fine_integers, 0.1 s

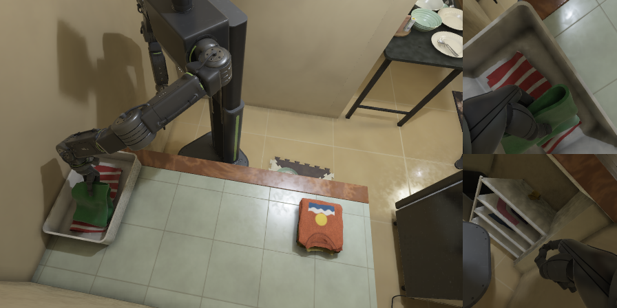R 181 -208 643, 0 0 -100, 74 67 0, 0, tips 28 66 79, 24 92 102, 4 34 54, -9 31 50, -19 31 46. L 621 168 979, 51 67 -54, 33 43 84, 9, tips 14 -28 106, 17 -50 106, 4 -49 106, -10 -57 102, -25 -78 91. Base. Camera 395 719 1909, -29 -36 -89, -81 58 2
18120,-20774,64299,12743,28689,15,0,2794,6578,7920,2410,9239,10187,448,3367,5404,-852,3139,4970,-1875,3124,4564,62070,16812,97907,8082,23888,13040,910,1378,-2777,10567,1739,-5024,10631,370,-4870,10617,-1027,-5690,10227,-2505,-7848,9058,0,0,0

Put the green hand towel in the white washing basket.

18110,-20741,64312,12741,28686,12,0,2747,6627,7947,2405,9193,10186,445,3369,5396,-855,3146,4958,-1863,3124,4559,61817,16413,97348,8021,23783,13143,0,1454,-3582,10321,1718,-4593,10508,378,-4526,10473,-1030,-5662,10227,-2500,-7842,9081,8,-7,-3
